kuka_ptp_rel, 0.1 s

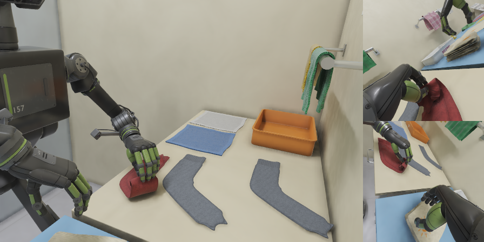R joints 111 70 -112 123 -90 47 -172, 424 -213 944, 1 0 -100, 70 71 1, 48, tips 15 15 124, 21 78 126, 4 78 125, -13 79 121, -27 81 109. L joints 18 37 -41 128 12 -43 30, 455 46 878, 49 -34 -81, -66 47 -59, 0, tips 16 -41 123, 21 -58 125, 4 -56 125, -13 -51 122, -28 -53 109. Torso joints 370. Base. Camera 800 -518 1293, -36 87 -34, 91 40 5

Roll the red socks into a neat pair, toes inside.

R: GRIP(48.3)
L: PTP_REL {A1 -0.49, A2 0.69, A3 0.26, A4 0.33, A5 0.22, A6 1.27, A7 0.00}
L: GRIP(0.0)
